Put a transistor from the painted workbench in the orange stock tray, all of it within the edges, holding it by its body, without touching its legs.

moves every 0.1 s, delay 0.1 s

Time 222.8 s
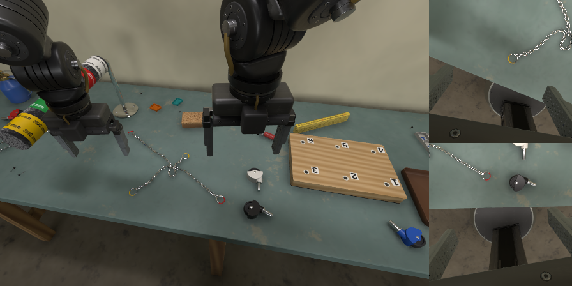C548 R514572314500600500600500502110e563467285 L433594332500600500600500503110e380517305 E498547

hold
R500498500 L500498500
R500493500e500494500 L500493500e500494500
R500487500e500486501 L500487500e500487500
R500481500e500480501 L500481500e500480500
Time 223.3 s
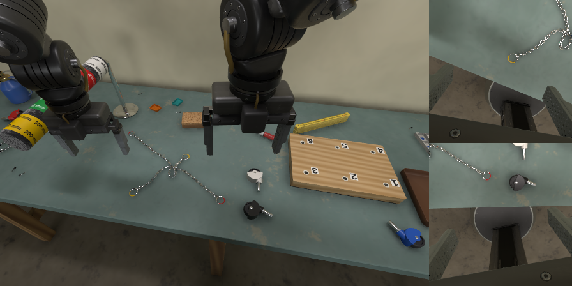C548 R514571314500600500600500502110e563468284 L433593332500600500600500503110e380518305 E498547

R500477499e500478499 L500476499e500477499
R500473499e502477497 L500472500e500475499
R501475500e501478498 L500475500e500477500
R501478500e500478499 L501478500e500478500
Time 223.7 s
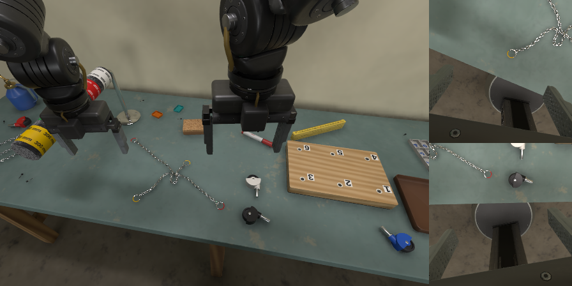C548 R514570314500600500600500502110e564468284 L433592332500600500600500503110e380517304 E498547

R500479500e500479500 L501480500e500479500
R500479500e500479500 L500479500e500479500
R500478500e500479500 L500478500e500479500
R500478500e500479500 L500478499e500479500
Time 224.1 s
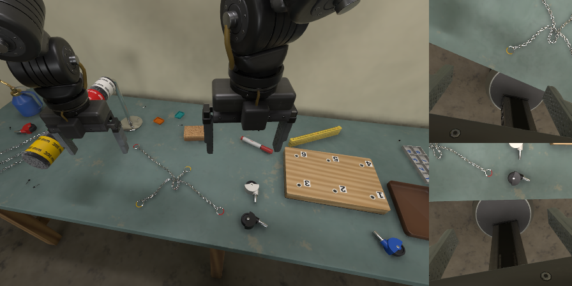C548 R514570314500600500600500502110e564466284 L433592332500600500600500503110e380516304 E498547

R500479500e500479500 L500480499e500480500
R500480500e499479501 L500480500e500479500
R500480500e499479501 L500480500e500479500
R500479500e500479500 L500479500e500479500
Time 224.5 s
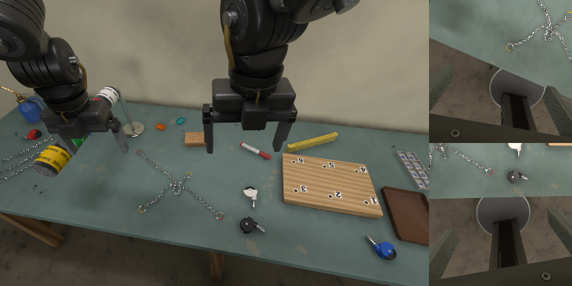C548 R514570314500600500600500502110e564466284 L433592332500600500600500503110e380516304 E498547

R500480500e500479500 L500479500e500480500
R500481500e499480501 L500480500e500480501
R500485499e498481504 L500485500e500482502
R500490500e499487503 L500491500e500488501
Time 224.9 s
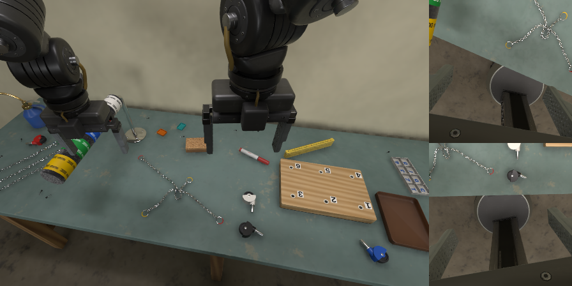C548 R514570314500600500600500502110e563468284 L433593332500600500600500503110e380518305 E498547

Re499495502
hold
hold
hold
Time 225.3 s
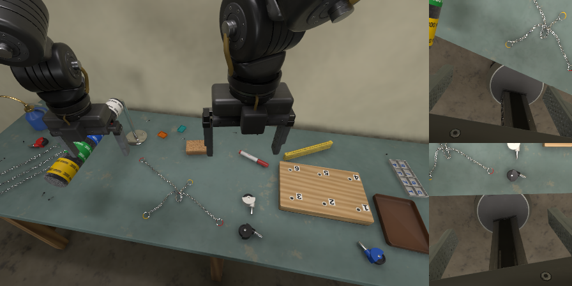C548 R514572314500600500600500502110e563467285 L433594332500600500600500503110e380517305 E498547

hold
B500500496
B501500488
R501500500 B503500478
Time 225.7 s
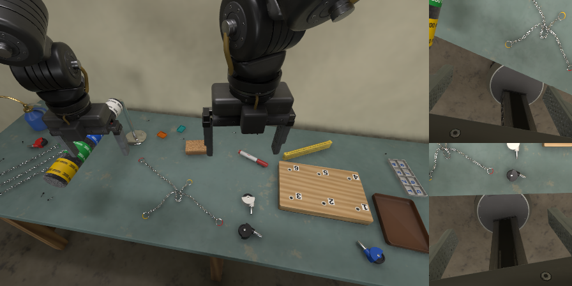C548 R514571314500600500600500502110e563467285 L433594332500600500600500503110e380517305 E498547

L502499501 B504500469
B505500460
R502500500 B506500451
L502500500 B507500443
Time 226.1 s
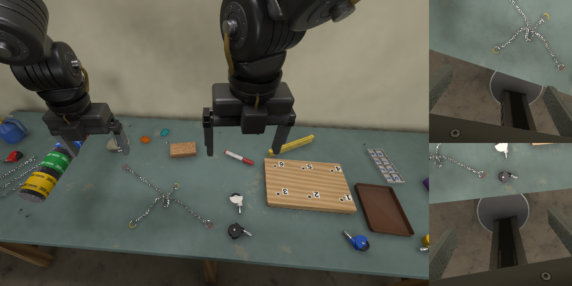C548 R514572314500600500600500502110e562467286 L433594333500600500600500503110e379517302 E498547

B508500437
B509499432
B509499427
R501500500 B510499422
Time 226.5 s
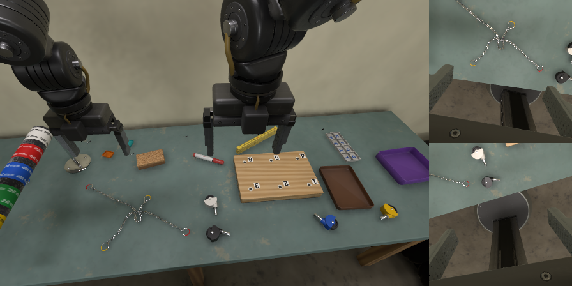C548 R514572314500600500600500502110e562467286 L433594333500600500600500503110e378517301 E498547

L501499500 B510499421
B510499419
B510499419
B510499421
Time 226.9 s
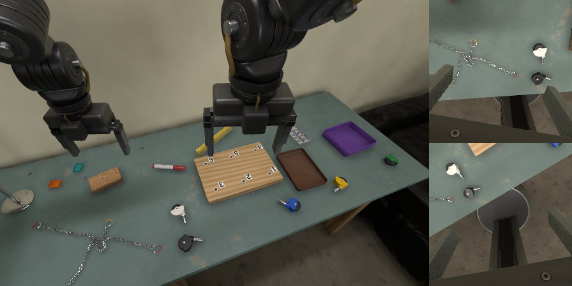C548 R514572314500600500600500502110e562467286 L433594333500600500600500503110e378517301 E498547

B510499423
B510499426
B509499431
B508499437
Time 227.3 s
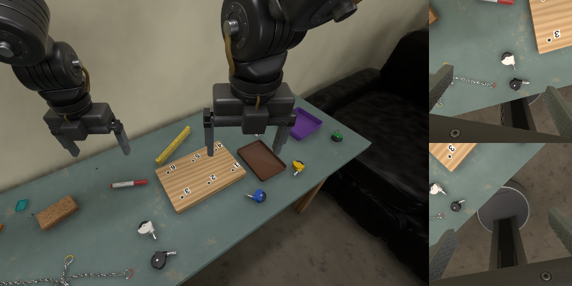C548 R514572314500600500600500502110e562467286 L433594333500600500600500503110e378517301 E498547

B507500444
B506500451
B505500460
L499500499 B504500469
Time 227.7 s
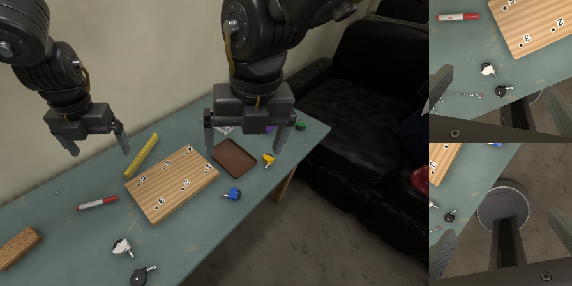C548 R514572314500600500600500502110e563467285 L433594333500600500600500503110e380517305 E498547

L499500499 B502500478
B501500488
R498499499 L498500498
hold
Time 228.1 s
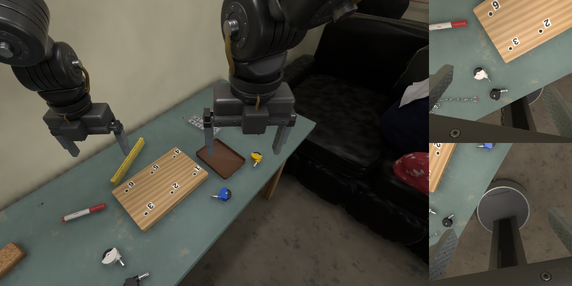C548 R514572314500600500600500502110e563467285 L433594332500600500600500503110e380517305 E498547

hold
hold
hold
L501499500
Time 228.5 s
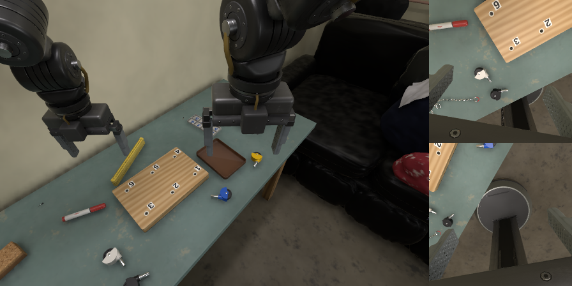C548 R514571314500600500600500502110e563467285 L433594332500600500600500503110e380517305 E498547

hold
hold
hold
hold
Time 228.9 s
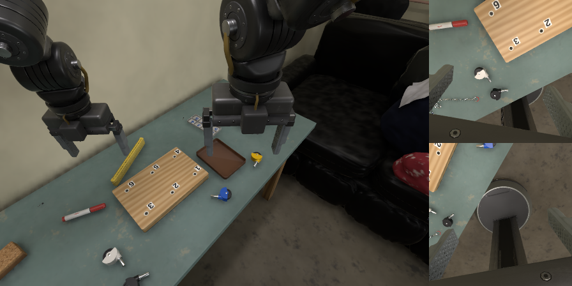C548 R514571314500600500600500502110e563467285 L433594332500600500600500503110e380517305 E498547

E501500
E514500
E540500
E574500
E606499
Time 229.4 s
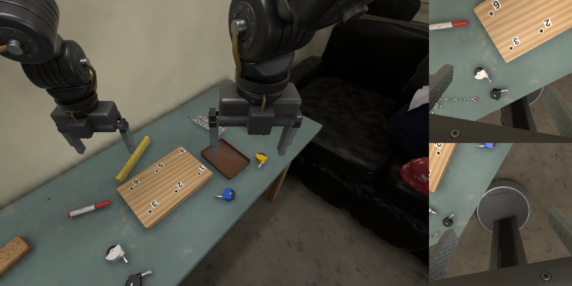C548 R516571314500600500600500499110e565467283 L436594334500600500600500500110e382517308 E500547

E630499
E642499
E641499
E626499
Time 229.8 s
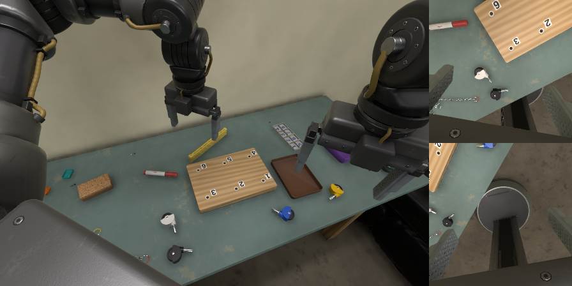C548 R556572294500600500586500449110e582467243 L497594352500600500586500449110e438517357 E530547

E600499
E565500
hold
hold
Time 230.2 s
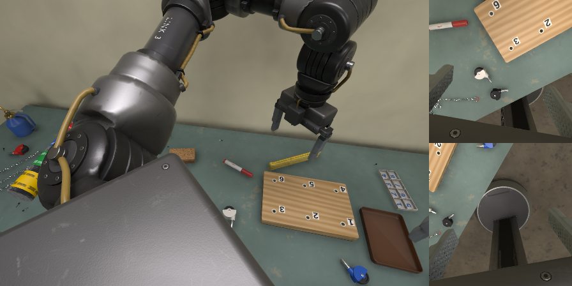C547 R578572261500600500553500415110e579467204 L553594340500600500554500416110e502517371 E557547

hold
hold
hold
hold
L488505509500502501460e487496504
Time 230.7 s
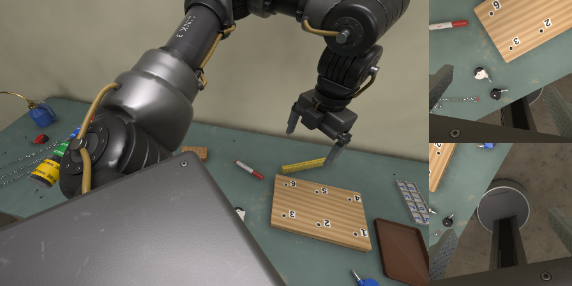C547 R580572258500600500549500413110e577467200 L558594337500600500550500413110e509517371 E560547

L476511518499504502460e474494508
L466516526498506503460e464492510
L461518530498507503460e462491508
L459519532498508503460e461497509
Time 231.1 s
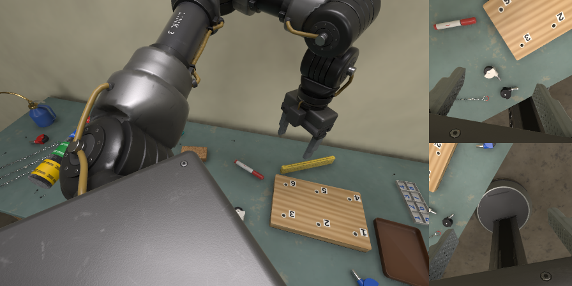C547 R580572258500600500549500413110e577467200 L550598344497600499545500411076e500515374 E560547

L460519531498508504461e463508511
L460520530499508504500e465516512
L460522531499507504500e466519511
L460522531499507504500e466518509
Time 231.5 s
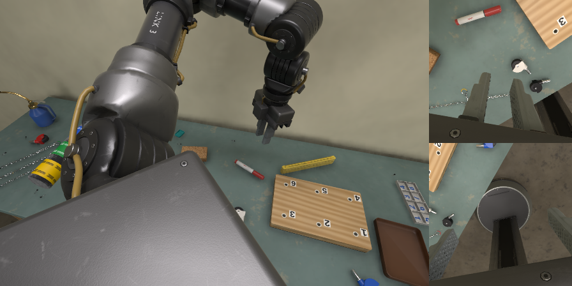C547 R580571257500600500549500413110e577467200 L535605356493600497536500407025e484518378 E560547

L460522531499507504500
L460522531500508504500
L461522530500508504500
L461523530500508504500
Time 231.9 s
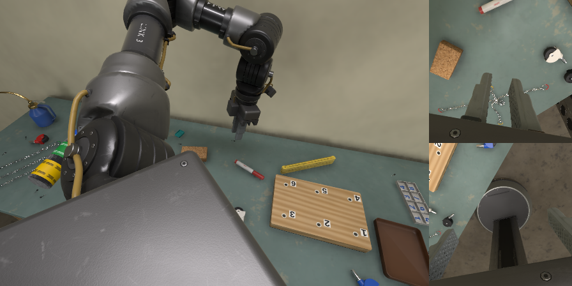C547 R580572257500600500549500413110e577467200 L516616370487599496524499403022e470526382 E560547

L462524531500507504500
L462524531500507504500
L462524531500508504500
L462525530501508504500
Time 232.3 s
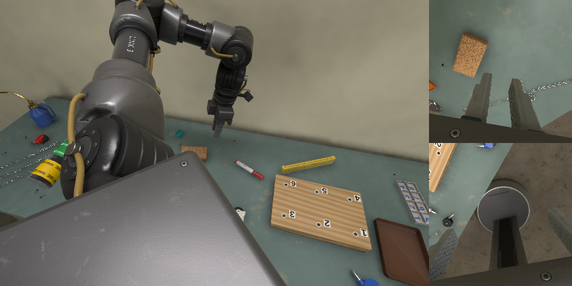C547 R580572257500600500549500413110e577467200 L500626384481598497513499401022e459535383 E560547

L462526530501507504500
L463527530501507505500
L464528530501508504500e489520499
L466530529501508504500e489521500
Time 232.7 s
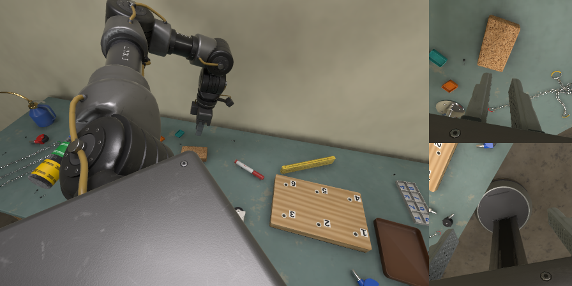C547 R580572258500600500549500413110e577467200 L484637396475597499502499400022e452542382 E560547

L465532528501507504500e493521499
Re498502498 L468535527501508504500e499519500
L472536524501508503500e503520500
L482532517502506503500e508516501
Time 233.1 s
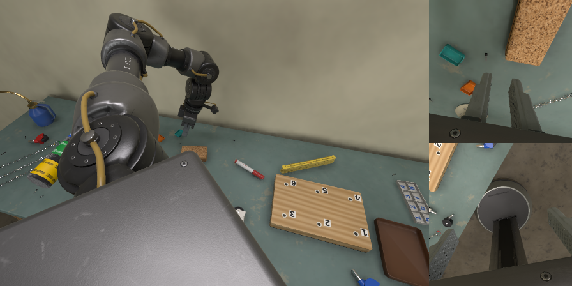C547 R580571257500600500549500413110e577467199 L471649407470595502492499400022e449550382 E560547

L490526510502504502500e508513501
L498515504e505510501
L500505501e500505500
hold
